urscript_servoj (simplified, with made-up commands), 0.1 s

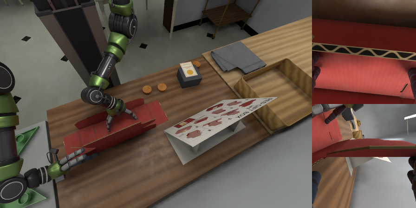R joints 17 24 38 45 -88 -117, 517 -135 130, -2 100 0, 12 0 99, 126, tips 0 -75 145, 12 74 147, -12 74 147. L joints -46 -2 79 -37 -95 -35, 394 27 17, 32 -4 -95, 2 100 -4, 126, tips 0 76 145, 12 -74 147, -12 -74 147. Torso joints 760. Base. Camera 700 57 736, -41 23 -88, 43 90 3
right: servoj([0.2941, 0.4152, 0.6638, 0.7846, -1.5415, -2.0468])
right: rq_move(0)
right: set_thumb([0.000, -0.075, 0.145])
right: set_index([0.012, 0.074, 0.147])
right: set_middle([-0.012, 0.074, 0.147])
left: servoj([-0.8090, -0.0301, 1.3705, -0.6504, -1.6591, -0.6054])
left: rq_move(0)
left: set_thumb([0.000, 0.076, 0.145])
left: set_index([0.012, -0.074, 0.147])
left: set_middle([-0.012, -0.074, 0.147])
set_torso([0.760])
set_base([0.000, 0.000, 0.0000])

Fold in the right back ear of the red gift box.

right: servoj([0.2882, 0.4114, 0.6729, 0.7863, -1.5416, -2.0387])
right: set_thumb([0.000, -0.076, 0.145])
right: set_index([0.012, 0.073, 0.147])
right: set_middle([-0.012, 0.073, 0.147])
left: servoj([-0.8035, -0.0241, 1.3195, -0.6525, -1.6368, -0.5867])
left: rq_move(15)
left: set_thumb([0.000, 0.071, 0.147])
left: set_index([0.012, -0.048, 0.153])
set_torso([0.759])
